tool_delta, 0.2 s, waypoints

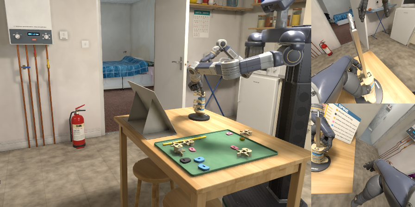R 380 237 1939, 0 100 0, -100 0 -5, 96, tips 15 -12 123, 21 106 124, 4 106 125, -13 107 122, -28 104 102. L 311 353 1714, 43 89 13, 30 -1 -95, 30, tips 15 -14 124, 15 -74 125, 6 -45 62, -10 -43 56, -22 -42 50. Base. Camera 1275, 0 25 97, 100 -1 0

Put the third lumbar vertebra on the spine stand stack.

R500500500500500500500 L494499513500500500485t501482497i502518496m500500500r500500500l500500500 B500500500
